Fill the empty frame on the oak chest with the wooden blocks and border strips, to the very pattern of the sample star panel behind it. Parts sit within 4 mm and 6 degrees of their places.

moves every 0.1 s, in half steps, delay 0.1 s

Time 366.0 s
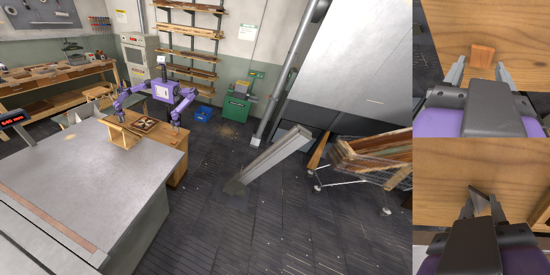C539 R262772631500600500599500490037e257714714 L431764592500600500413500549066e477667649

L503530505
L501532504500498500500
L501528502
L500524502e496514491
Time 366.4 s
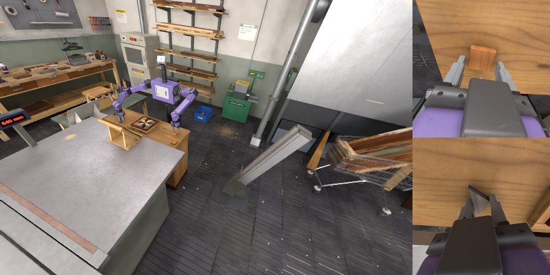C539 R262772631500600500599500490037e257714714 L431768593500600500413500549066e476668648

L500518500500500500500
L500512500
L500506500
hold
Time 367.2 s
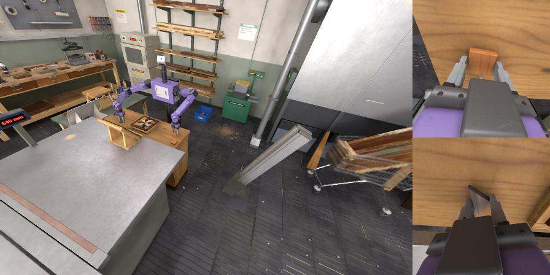C539 R262772631500600500599500489037e257714714 L431772593500600500413500549053e475670647

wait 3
L500484500
L495470503
L469466515500498500500
L439472532e478474497
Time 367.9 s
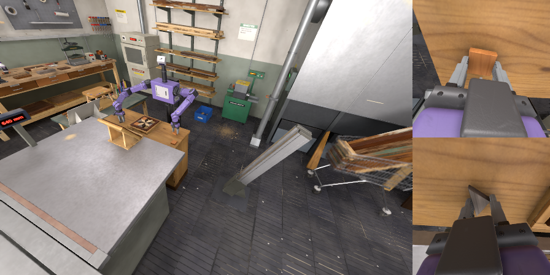C539 R262772630500600500599500489037e257714714 L431770593500600500413500549053e476669648

L410476548500496500500e460468488
L393478558500496500500e447464483
L386476561502494500500e436458482
L383478564e429460480
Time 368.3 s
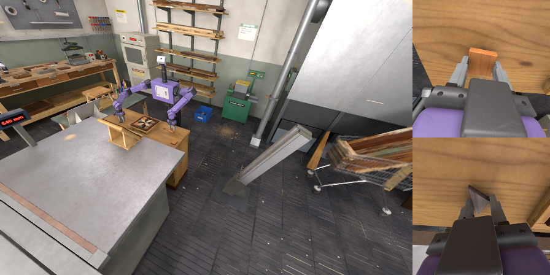C539 R262772630500600500599500489037e257714714 L418766599501600499412501547053e470664646

L383476564501494502500e424462483
L381476563e419464486
L382478562500494502500e414466489
L381480563e407470492
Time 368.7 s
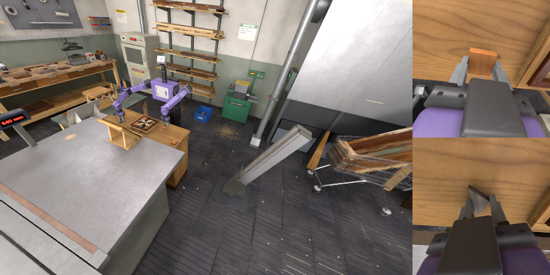C539 R262772630500600500599500489037e257714714 L398762610500600500410500544053e457657643

L382484562500494500500e404474495
L384486562e402480496
L386492561502494500500e403488499
L391496558e407492502
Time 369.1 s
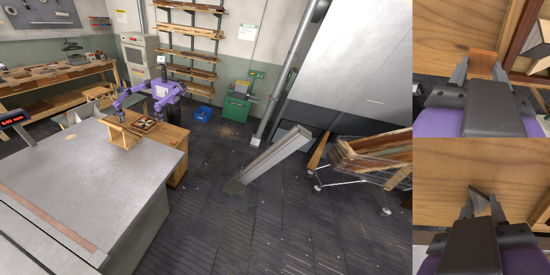C539 R262772631500600500599500489037e257714714 L378759620501600500409501541053e441652642

L405502551500496502500e417498504
L420504542500496502500
L439506532
L457506522
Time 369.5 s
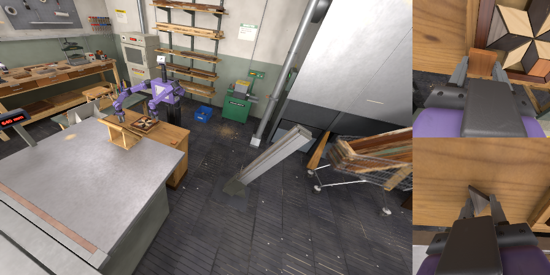C539 R262772631500600500599500490037e257714714 L362759629501600500408501539053e425651642

L476504513
L488502505
hold
hold
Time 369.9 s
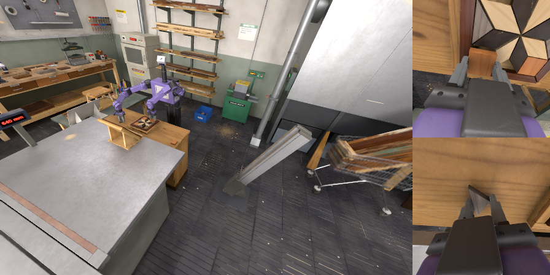C539 R262772631500600500599500489037e257714714 L356760632500600500408500538053e420652643

hold
L500506500
L500512500
L500518500
L500520500
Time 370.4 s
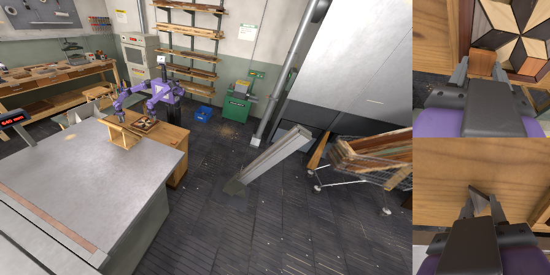C539 R262772631500600500599500489037e257714714 L356760632500600500408500538053e419652643

L502520500
L502520500
L500516500
L500512500
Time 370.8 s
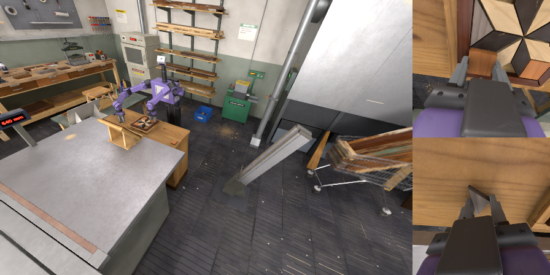C539 R262772631500600500599500490037e257714714 L356764632500600500408500538053e418654642

hold
hold
hold
L500500500500500500510
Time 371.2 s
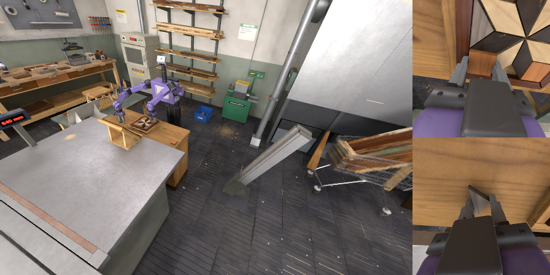C539 R262772631500600500599500490037e257714714 L356766632500600500408500538053e417654642

L500500500500500500506
hold
hold
hold
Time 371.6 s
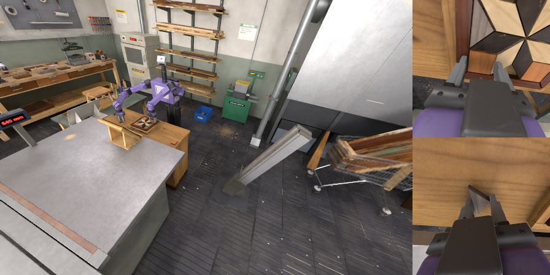C539 R262772631500600500599500489037e257714714 L356766632500600500408500538059e417654642

hold
R500486500 L500486500
R506470501500504500500 L505476495e518492500
R532460506500522500500 L525476473e538496495
R564460509500544500500 L550484448e557504487
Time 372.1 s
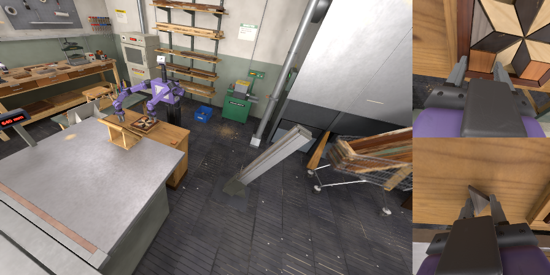C539 R262769631500600500599500488037e257713714 L356763632500600500408500538059e418654642

R592460510500564500500 L574494424e572510483
R610460513500574498500 L588498409500500500507e580514483
R618464513500580498500 L594502402e582520483
R622468516502582499500 L595502400e580524487
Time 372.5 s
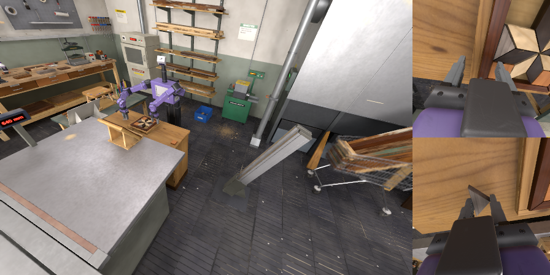C539 R278762632500600499589500454037e257713714 L368762619500600500408500538066e429655640

R622476516502584500500 L595502400e575526490
R624486516502584500500 L597502398e568528492
R626494517500584500500 L597504400e562532493
R626496515500584500500 L595504400e555534493
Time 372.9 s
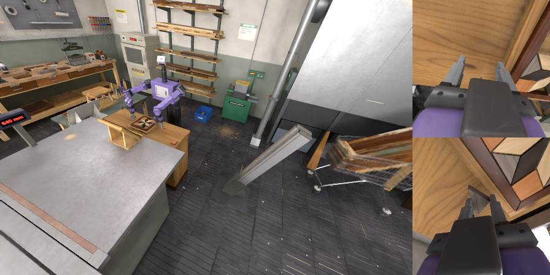C539 R298759635500600500556500417037e261717710 L384762602500600500408500538066e442659638

R626500517500584500500 L595504400e549536494
R626498515500584498500 L595502400e541538494
R622500516500580498500 L595504400
R616500514500576498500 L595504400
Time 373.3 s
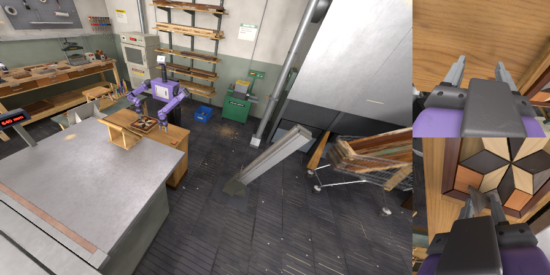C539 R320758638500600500511500401037e269723703 L400763585500600500408500538066e451665636

R602502513500566500500 L595504400
R586502511500558500500 L594504402
R566504510500544500500 L592502403
R548504508500532500500 L587502408
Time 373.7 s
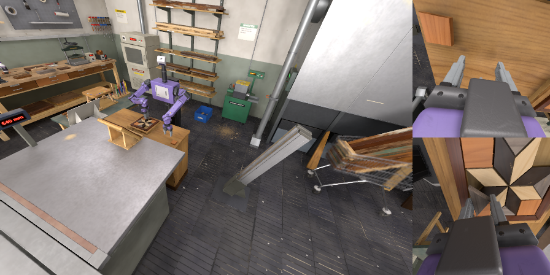C539 R337759640500600500472500404037e279728697 L417764568500600501408500538066e454672635

R526504504500518500500 L576502418
L562502431
L546502447498498500500
R500500500 L532500461
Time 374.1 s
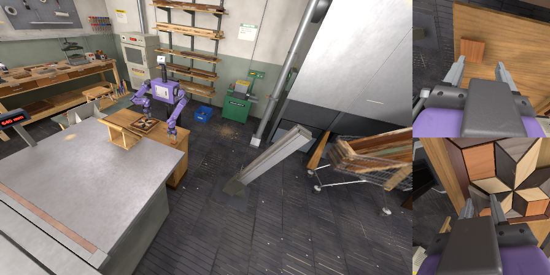C539 R341759641500600500462500407037e283730695 L430764555500600501408500538066e451681632

L520500478
hold
hold
hold
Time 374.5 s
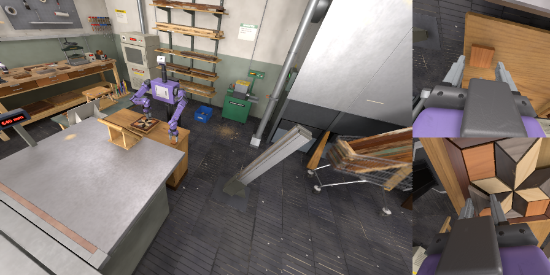C539 R341759641500600500462500407037e283730695 L433764551500600500407500538066e448685630

R500506500 L500510502
R500512500 L501520502
R500518500 L503528503
R500520500 L501530502
R500520500 L501528502
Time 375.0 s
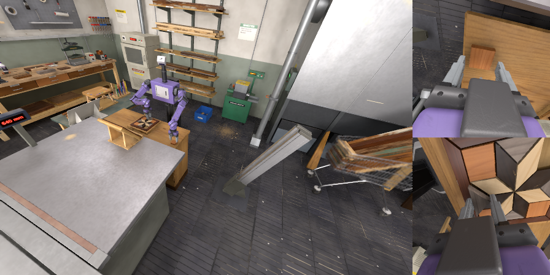C539 R341761641500600500462500407037e283731696 L433767551500600500407500538066e448686630

R500520500 L500526502
R500516500 L500518500
R500514500 L500512500
L500506500
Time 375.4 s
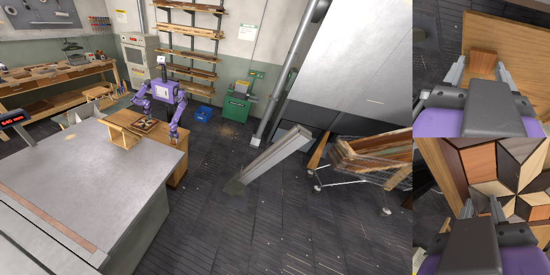C539 R341765641500600500462500407037e284733697 L433771551500600500407500538066e447689630

hold
hold
hold
R500500502500502500510 L500500500500500500477
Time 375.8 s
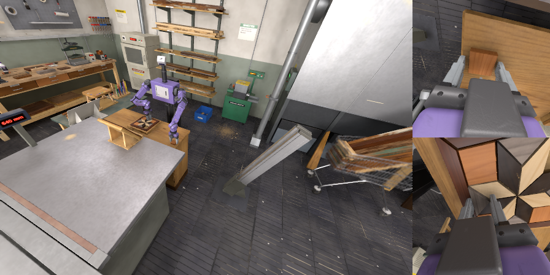C539 R341765640500600500462500407037e284733697 L434772551500600500407500538066e447689630

R500500502500502500506
hold
hold
hold
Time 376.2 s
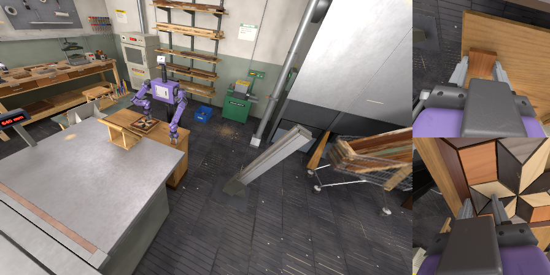C539 R341765641500600500461500408043e284733697 L434772551500600500407500538053e447689629

hold
R500486500 L500484500e508498500
R498474501500496500500 L495470503
R482470508500478500500 L469466519
R461476517500456500500 L435472538
R440480524500434500500 L404478555
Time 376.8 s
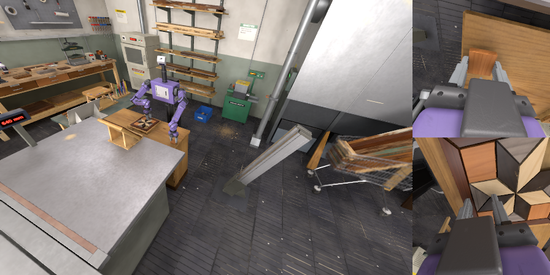C539 R341762641500600500465500406043e283731696 L432769552500600500407500537053e449687630

R429482530500422500540 L385478564
R424482531500416498540 L378480569e484452506
R424482531500416500540 L378480571
R426482531500416500513 L378480571
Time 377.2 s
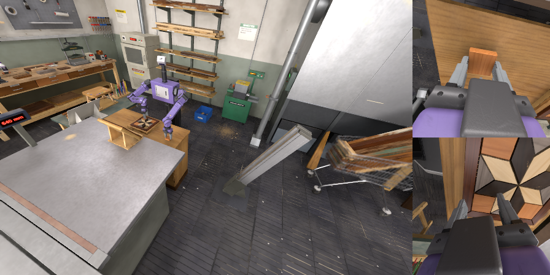C539 R330759645500600500506500400081e272726702 L415765562501600499407501538053e448677632

R426482531500416500500 L378480571
R424482531500416500500e445464555 L378480571e452466505
R422482530500414500500e451464558 L376480570e445472505
R424482531502414500500 L376480570e441476506
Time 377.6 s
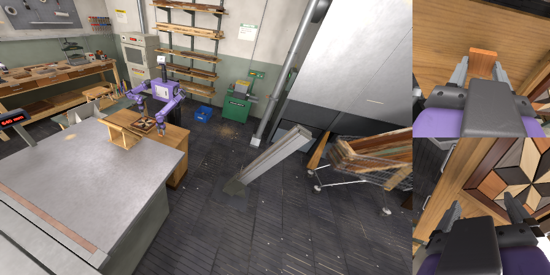C539 R317756650500600499553499415094e261719711 L394762573501600500407501538053e441670632

R426482531502414500500 L378482571
R424482531500416500500 L378486571
R424482531500416500500 L378490569
R424482531500416500500 L380494569e423494512
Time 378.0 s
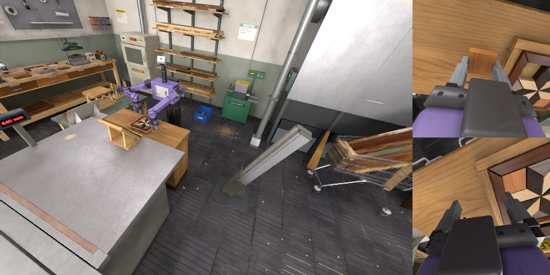C539 R304753655500600500587500451094e254713721 L373759585501600500407501538053e430666634

R424480531500414500500 L385498564e425502512
R426482531500414500500 L399500560
R426482531500416500500 L414504549
R429482530500418500500 L433504537
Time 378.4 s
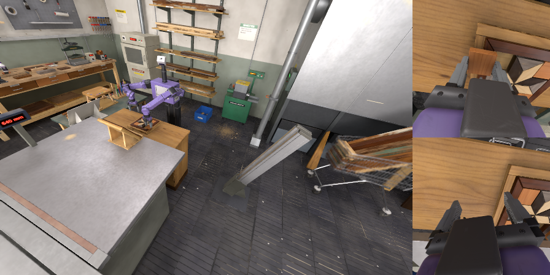C539 R291750661500600500600500499094e249706732 L353759596501600500407501537053e417666636

R431484528500422500500 L452508527
R438484524500430502500 L473506516
R449486522501440502500
R461490517502454500500 L498500501
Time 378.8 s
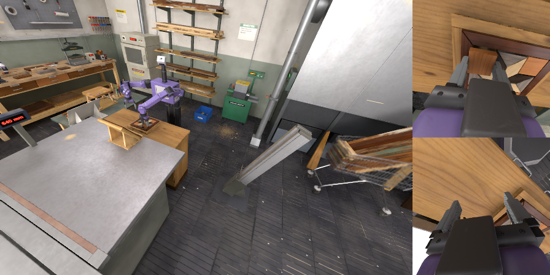C539 R279747665501600500590500544094e247700742 L343760602501600500407501538053e409667638

R472492512502468500500
R482496506500482500500
L500500500500502500500
hold
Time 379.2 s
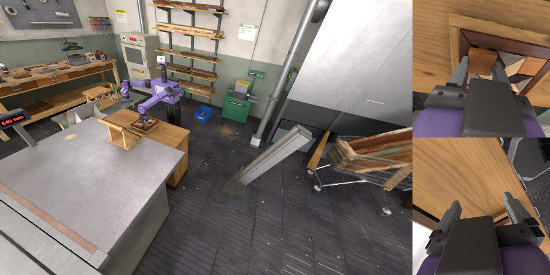C539 R274746668500600500578500563094e246698747 L343760602500600500407500538053e409667638

hold
hold
L500504500
L500510500
L500516500
